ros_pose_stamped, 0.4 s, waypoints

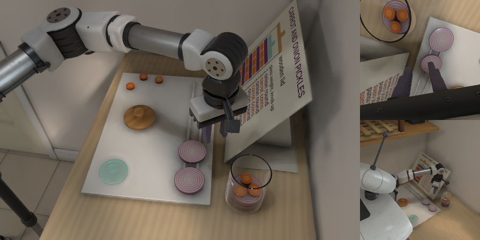R 771 204 154, 0 4 -100, -85 -53 -2, 32. Base. Camera 765 -260 717, -11 66 -75, 99 15 -1
pose: {position: {x: 0.7710, y: 0.2037, z: 0.1545}, orientation: {x: -0.876, y: 0.482, z: 0.009, w: 0.017}}
gripper: {position: 0.0324}
base: {forward: 0.0000, left: 0.0000, turn_left: 0.000}

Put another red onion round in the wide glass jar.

pose: {position: {x: 0.7182, y: 0.2406, z: 0.1089}, orientation: {x: -0.915, y: 0.404, z: -0.004, w: 0.004}}
